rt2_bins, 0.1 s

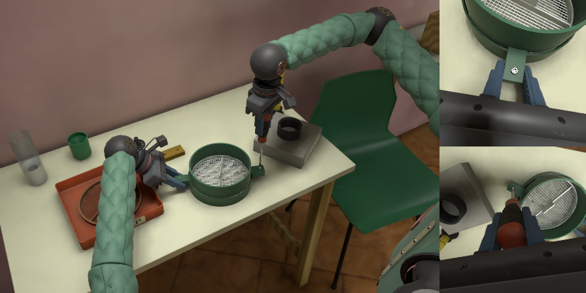R 604 -102 201, 0 -1 -100, 5 100 -1, 29. L 774 69 26, -50 -50 -71, -71 70 0, 26. Camera 190 665 940, 43 -59 -68, -81 -59 -1

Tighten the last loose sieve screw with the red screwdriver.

0 128 128 126 128 128 150 255 128 128 128 128 128 128 255
